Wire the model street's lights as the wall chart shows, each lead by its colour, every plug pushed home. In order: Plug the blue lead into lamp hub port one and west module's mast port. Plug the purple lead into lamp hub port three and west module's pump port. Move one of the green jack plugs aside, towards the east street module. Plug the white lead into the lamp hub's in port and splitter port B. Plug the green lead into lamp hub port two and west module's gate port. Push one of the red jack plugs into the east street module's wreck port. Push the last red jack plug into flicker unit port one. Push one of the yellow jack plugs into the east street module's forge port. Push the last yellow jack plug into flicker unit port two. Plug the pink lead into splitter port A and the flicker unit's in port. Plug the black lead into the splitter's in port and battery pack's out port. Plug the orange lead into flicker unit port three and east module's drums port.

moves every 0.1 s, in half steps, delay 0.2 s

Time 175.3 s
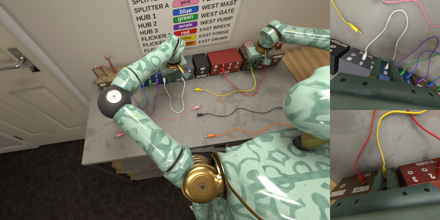C559 R595667403500599514401501488011e653606352 L493653377493599516407500463022e454596310

hold
hold
R499498507
hold
R499498507
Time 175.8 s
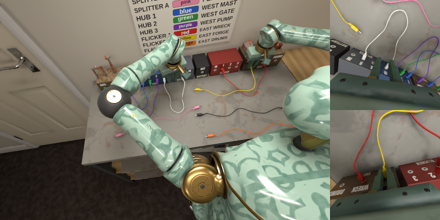C559 R595667404500599514401501488011e653607352 L493653377493599516407500463022e454596310

R497498508
hold
hold
R499500510
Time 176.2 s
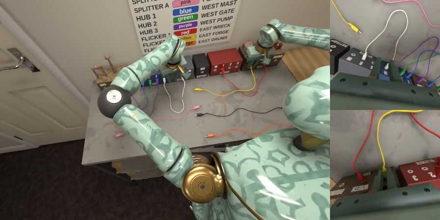C559 R595667404500599513401501488011e653607352 L493653377493599516407500463022e454596310

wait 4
R499500507
R499500504
R499500501
hold
R499500499
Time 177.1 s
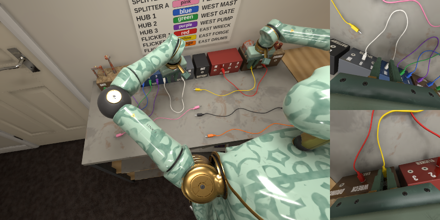C559 R595667404500599514401502488011e653607352 L493653377493599516407500463022e454596310

hold
hold
hold
hold
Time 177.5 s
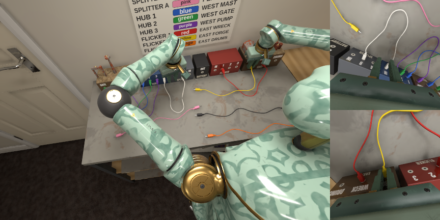C559 R595668404500599515401502488011e653607352 L493653378493599516407500463022e454596310

R500500497
hold
R499498496
hold
R500498497500500500500
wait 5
R500498497499500501514
R500498497499500501513
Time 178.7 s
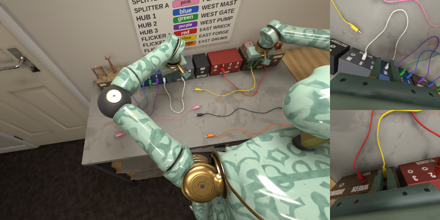C559 R595668404500599515401502488011e654607352 L493654378493599516407500463022e454596310

hold
hold
hold
hold
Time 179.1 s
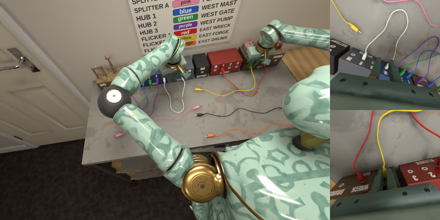C559 R595668404499599515401501488013e654607352 L493654378493599516407500463022e454596310

hold
R500488497
R501476493
R504464487
R507458482
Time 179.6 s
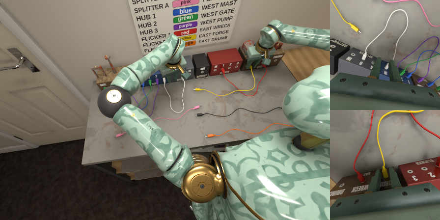C559 R595666403499599514401501488024e654605351 L493654378493599516407500463022e454596310

R514460472
R526464463
R537474464
R544484468499500499500
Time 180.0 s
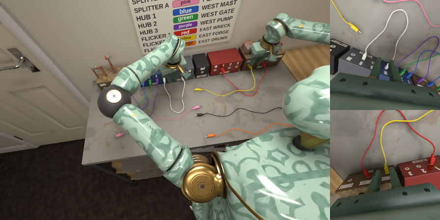C559 R597659400499599515401501488024e657602349 L493654378493599516407500463022e454596310

R544492476
R541496485
R530498490
R520500495
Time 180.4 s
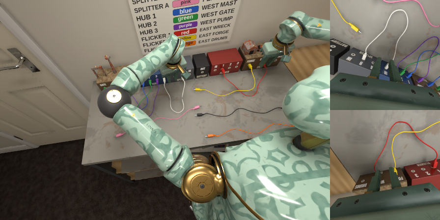C559 R606655393499599515401501488024e666600344 L493654378493599516407500463022e454596310

R510500496
hold
hold
hold
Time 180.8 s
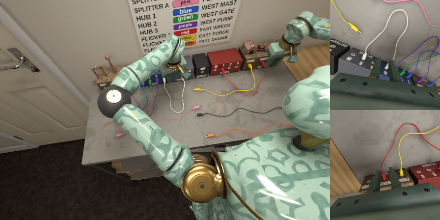C559 R610655392499599514401501488024e670600342 L493654378493599516407500463022e454596310

L516496496500500500505
L534496492500498500500
L551498492500492500497
L561500493500484500500
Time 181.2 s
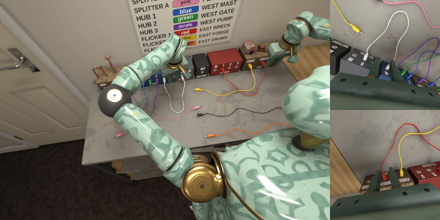C559 R610655392500599514401501488024e670600342 L495653377493599516407500462027e454596311

L558502496501476501500
L552504499501470501500
L545506500500466500500
L541508502500466500500
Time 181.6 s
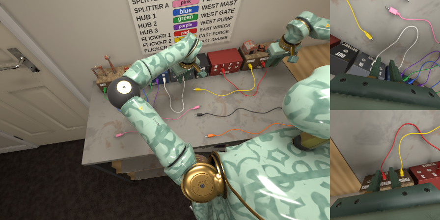C559 R610655392500599514401501488024e670600342 L507654376490598515414499449024e460594316

L537508500501466501500
L534510500503468500500
L531510500503468500500
L528510500500466500500
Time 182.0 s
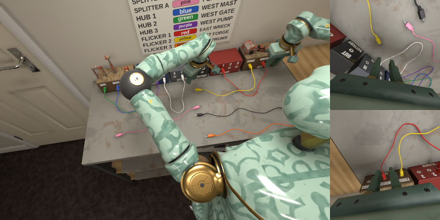C559 R610655392500599514401501488024e670600342 L516656377486598512430498429024e468594322

L527512502500466500500
L524514502501468501500
L521514499501468501500
L518516499501466501500
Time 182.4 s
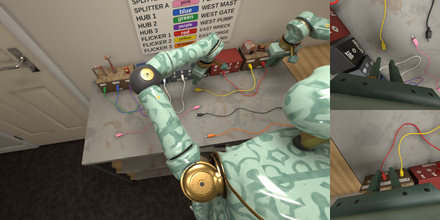C559 R610655392500599514401501488024e670600342 L522658377483598509450499413024e475595327

L518520499501466501500
L516524499500468500500
L510526499501474499500
L506528500503480500500
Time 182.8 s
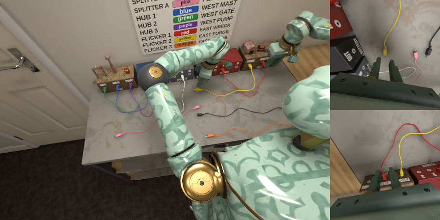C559 R610655392500599514401501488024e670600342 L527663378480598504474499403024e480597331

L501528499501488501500
L499524499
L499514499
hold
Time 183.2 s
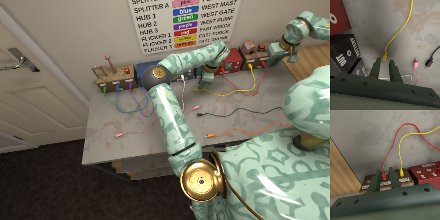C559 R610655392500599514401501488024e670600342 L527670378479598502487499401024e482602333

hold
L499500499
L497506500
L497510500
L497512500
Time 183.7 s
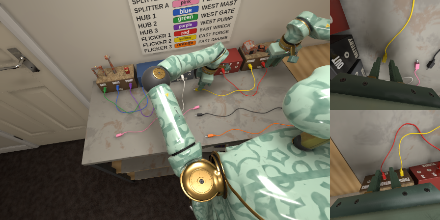C559 R610655392500599514401501488024e670600342 L527671378479598502487500401024e482602333

L497514500
L496516501499502499500
L497514500
L497510500
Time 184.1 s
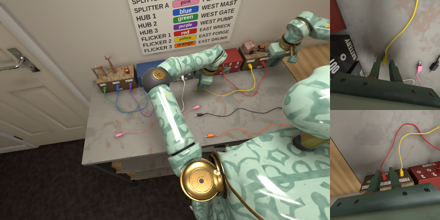C559 R610655392500599514401501488024e670600342 L526674378479598502486499401024e481604334

L499506499
L499504499
hold
hold
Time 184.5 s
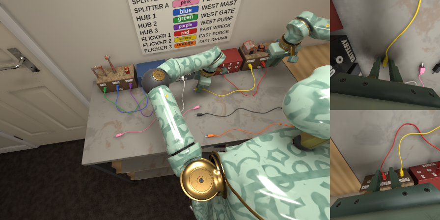C559 R610655392500599514401501488024e670600342 L526676378480598502486499401024e481606334

L501500499
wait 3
L499498499500500500476
hold
hold
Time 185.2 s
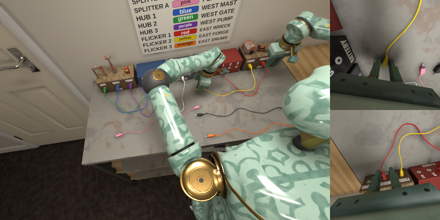C559 R610655392500599514401501488024e670600342 L526677378480598502486499401021e481606334

hold
hold
L501498499
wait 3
L501488499
L501474499
L507462501
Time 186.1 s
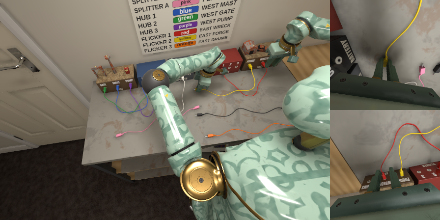C559 R610655392500599514401501488024e670600342 L526676378480598502486499401011e481606334

L514454503
L524450504500508500500
L532450507500516500500
L540456509501524501500
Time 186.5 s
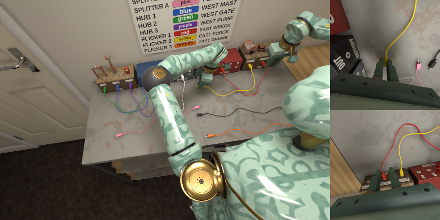C559 R610655392500599514401501488024e670600342 L528669379480598502486499401011e482602334

L545462512501530501500
L545470512500532500500
L545478512501532499500
L544484510501532499500
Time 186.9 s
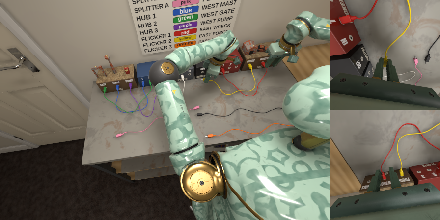C559 R610655392500599514401501488024e670600342 L537659381480598506466499406011e492595334

L541486510500532500500
L540488512500532500500
L540492512501532499500
L538494510501532499500
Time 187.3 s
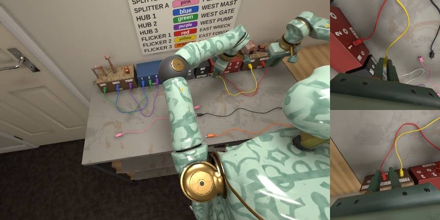C559 R610655392500599514401501488024e670600342 L546656384482598510444499417011e499594335

L537496509500532500500
L535498507500532500500
L535500507500532500500
L532500507501532499500
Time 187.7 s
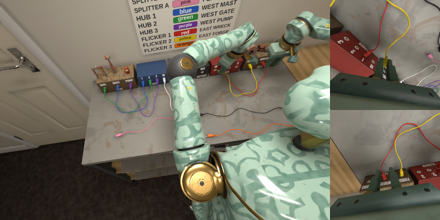C559 R610655392500599514401501488024e670600342 L554655386485598514428499431011e503595336

L532502507501534499500
L530504507500532500500
L530508507500532500500
L527510507501532499500
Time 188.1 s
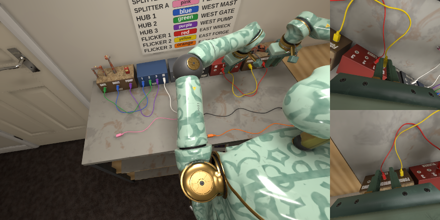C559 R610655392500599514401501488024e670600342 L561655388490598517413499451011e508596337

L525512506501532499500
L523516506500532500500
L521522507500530500500
L515530507500518500500
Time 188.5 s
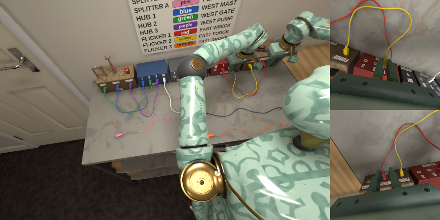C559 R610655392500599514401501488024e670600342 L567658390494598519404500474011e511598338

L508536506
L503530503
L500518503
L499508501
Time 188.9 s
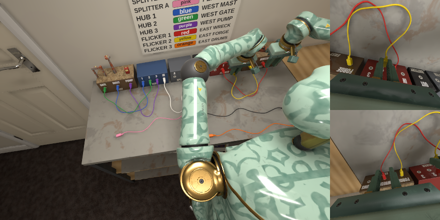C559 R610655392500599514401501488024e670600342 L571665392497598520401499488011e513604339

hold
hold
hold
L500496500
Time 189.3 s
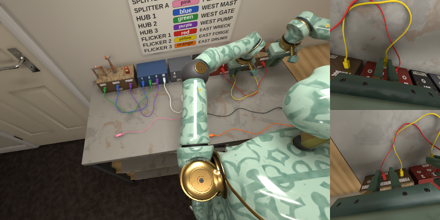C559 R610655392500599514401501488024e670600342 L571667392497598520401499488011e513604340

L499496504
L499496507
L499498510
L499498510503500500500
L499498510
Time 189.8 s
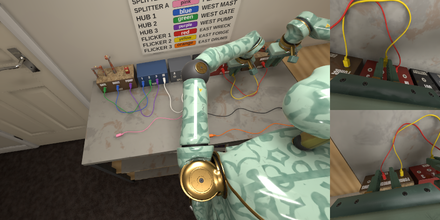C559 R610655392500599514401501488024e670600342 L570667394497598520401499488011e514605340

L499498510
L500500506
L500500503
L500498503
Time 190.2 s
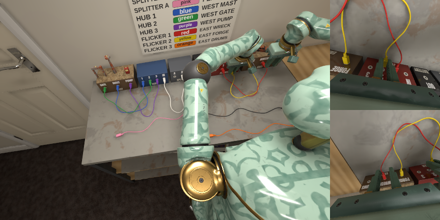C559 R610655392500599514401501488024e670600342 L570667396497598521401499488011e515605340

L500498503
L499498504
L499498504
L499498504
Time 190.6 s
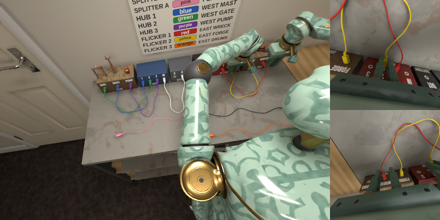C559 R610655392500599514401501488024e670600342 L570667397497598521401499488011e516606340

L500498506
L500498508
L500496508
L499496507
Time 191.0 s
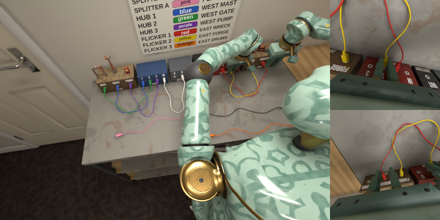C559 R610655392500599514401501488024e670600342 L570667398497598520401499488011e516606340

L500496506
hold
L500496503
hold
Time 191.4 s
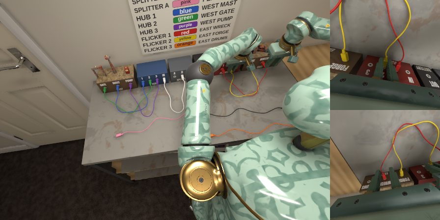C559 R610655392500599514401501488024e670600342 L570667399497598520401499488011e517607340

hold
L499496504
L500496506
L500496508
L500496508
L500496508
L499496510503500500500
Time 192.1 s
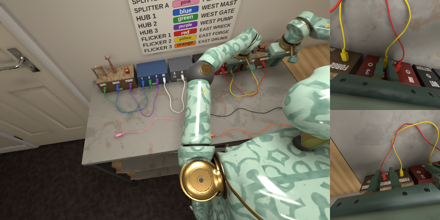C559 R610655392500599514401501488024e670600342 L570667399497598519401499487011e518607340

hold
L499496510
L499496510
hold
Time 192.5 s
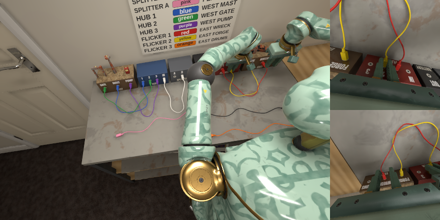C559 R610655392500599514401501488024e670600342 L569667400497598519401499487011e518607340

L500496508
L499496510
hold
L499496510
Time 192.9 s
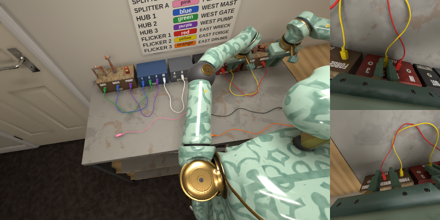C559 R610655392500599514401501488024e670600342 L569667400497598519401499487011e519607340

hold
L498496513
hold
hold
hold
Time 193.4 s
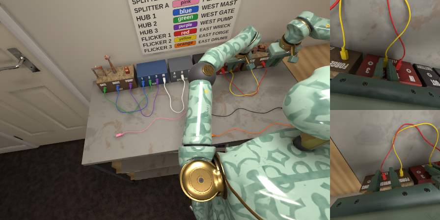C559 R610655392500599514401501488024e670600342 L569667400497598518401499487011e519608340

L499496510
L500496508
L500496506
L500496503
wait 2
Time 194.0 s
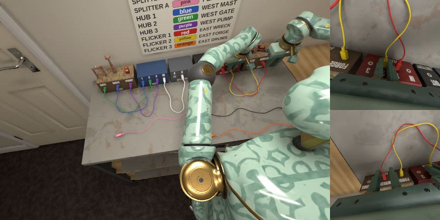C559 R610655392500599514401501488024e670600342 L569667400497598519401499487011e519607340

L500496500
hold
hold
hold
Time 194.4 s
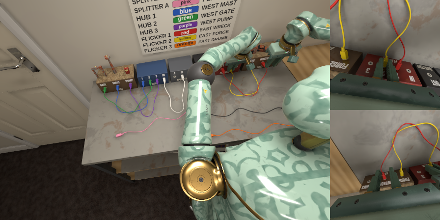C559 R610655392500599514401501488024e670600342 L569667400497598520401499487011e518607340

L501496499
L500496497
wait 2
L500498497
hold
